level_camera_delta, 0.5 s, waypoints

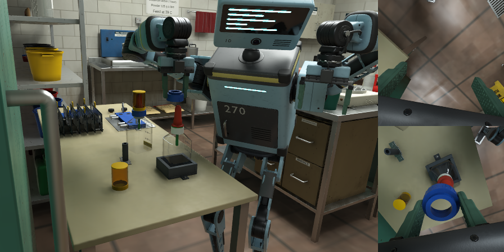R -38 195 1002, 0 100 1, 95 0 30, 55. L 400 191 876, 0 100 0, 89 0 -45, 110. Base. Camera 472, 1 29 96, 100 -4 0

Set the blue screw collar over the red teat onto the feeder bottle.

R512507499499495499495 L500500500 B500500500
